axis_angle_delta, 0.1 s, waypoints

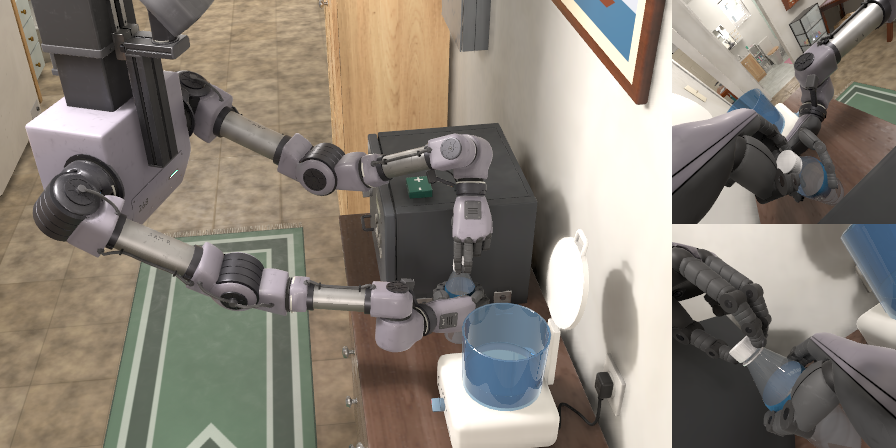R 689 153 121, -7 97 -23, 100 7 0, 48, tips 15 11 124, 23 73 125, 5 76 125, -14 80 121, -35 80 107. L 688 141 204, 1 0 -100, -24 97 -1, 27, tips 17 -27 124, 23 -71 126, 5 -67 125, -12 -43 56, -28 -40 51. Base. Camera 961 -1220 1263, -31 76 -57, 94 34 -5

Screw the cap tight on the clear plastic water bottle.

right position: 0.1 -0.3 0.1; rotation: -0.92 0.28 0.27 0.3; gripper: 6.3; thumb: 0.0 -0.5 0.0; index: 0.1 1.4 0.0; middle: 0.0 1.1 0.0; ring: -0.1 1.1 0.0; little: -0.1 0.6 0.1
left position: -0.2 0.2 -0.2; rotation: 0.55 0.76 0.35 0.7; gripper: 4.4; thumb: -0.1 1.0 0.0; index: 0.1 -0.9 -0.1; middle: 0.0 -1.2 0.0; ring: 0.0 0.2 0.6; little: 0.0 0.2 0.5
base: 0.0 0.1 0.0
